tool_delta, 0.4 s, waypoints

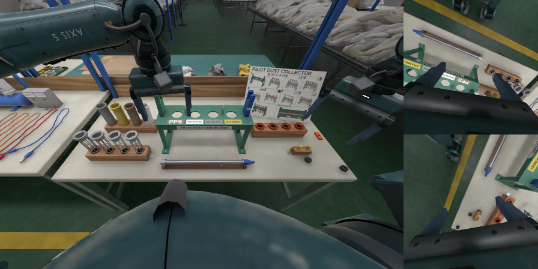R 359 269 269, -11 99 0, -60 -6 80, 110. L -98 244 296, 0 100 0, -99 0 -17, 110. Base. Head -10 48. Camera 615, 0 75 67, 100 0 0

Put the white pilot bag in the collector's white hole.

R490524518505489555500 L500500500
